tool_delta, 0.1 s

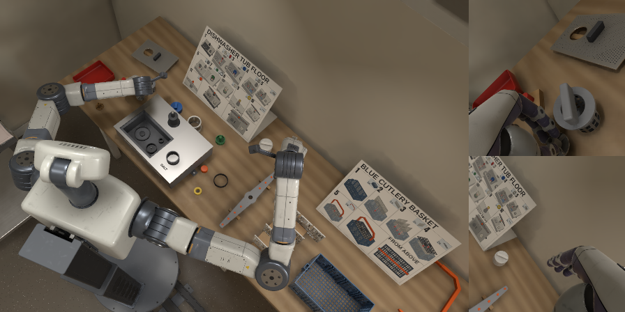R 238 1093 493, 0 100 0, 37 0 93, 96, tips 15 -12 123, 21 106 124, 4 106 125, -13 107 122, -28 104 102. L -301 1438 944, 0 100 0, 58 0 -82, 4, tips 14 -37 124, 24 -55 126, 6 -57 125, -10 -40 62, -21 -39 56. Base. Camera 1478, 7 91 41, 100 -8 0

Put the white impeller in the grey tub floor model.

R500500500 L498505449500500500496t502489496i499506498m500504498r500500497l500500499 B500500500
